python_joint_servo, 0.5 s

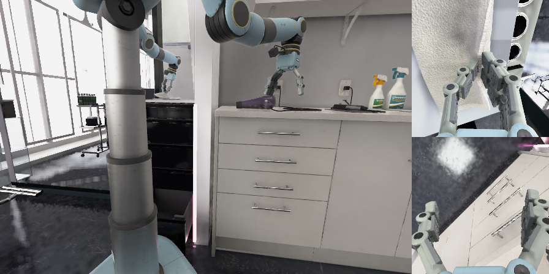R joints 27 0 77 0 -109 0, 498 -241 984, -9 0 -100, 0 100 0, 104. L joints 41 37 39 8 -93 15, 441 657 1010, -24 23 -94, -64 69 33, 3. Torso joints 657. Camera -159 -633 968, 59 78 -20, 80 -60 2
right.servo_j([0.471, 0.000, 1.341, 0.002, -1.897, 0.000])
right.gripper.move(0.104)
left.servo_j([0.714, 0.639, 0.685, 0.145, -1.624, 0.269])
left.gripper.move(0.003)
torso.move(0.657)

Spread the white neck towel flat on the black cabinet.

right.servo_j([0.470, 0.000, 1.344, 0.002, -1.898, 0.001])
left.servo_j([0.911, 0.461, 0.466, -0.032, -1.545, 0.364])
left.gripper.move(0.000)
